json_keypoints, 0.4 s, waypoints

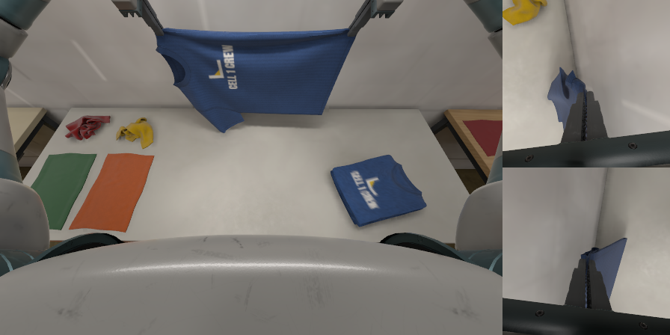R 777 -328 1335, 46 0 -89, -89 1 -46, 4. L 783 299 1335, 46 -1 -89, 89 -1 46, 3. Base. Head 0 62. Camera 123 0 1630, 47 0 -89, 0 -100 0
{"right": {"points": [722.5, -327.6, 1441.6, 787.9, -328.3, 1340.3, 766.9, -328.1, 1329.5]}, "left": {"points": [728.2, 300.3, 1441.4, 793.3, 299.4, 1340.0, 772.5, 299.6, 1329.3]}, "base": [0.0, 0.0, 0.000], "head": [-0.001, 1.082]}

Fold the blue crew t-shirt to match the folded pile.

{"right": {"points": [679.4, -327.6, 1417.0, 744.8, -328.0, 1315.7, 725.2, -327.8, 1305.5]}, "left": {"points": [684.2, 301.6, 1417.3, 749.6, 301.7, 1316.1, 729.7, 302.0, 1305.7]}, "base": [0.5, -0.3, 0.000], "head": [-0.004, 1.075]}
